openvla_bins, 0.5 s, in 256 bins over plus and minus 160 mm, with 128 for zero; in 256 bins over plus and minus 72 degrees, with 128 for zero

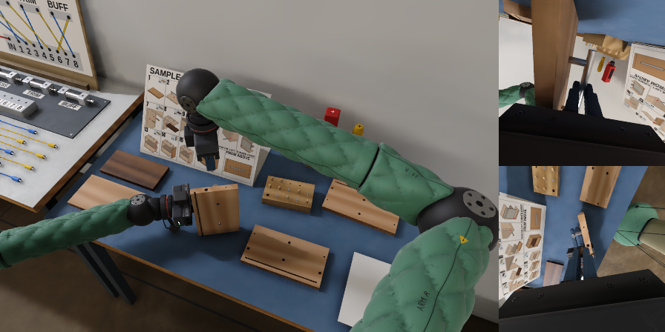R -91 -6 844, 2 65 76, 14 75 -64, 6. L -90 97 1005, 99 -12 8, -14 -75 64, 11. Base. Camera 931, 0 -65 -76

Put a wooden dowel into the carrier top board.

114 152 141 128 128 128 0 128 128 128 128 128 128 0 128 128 128
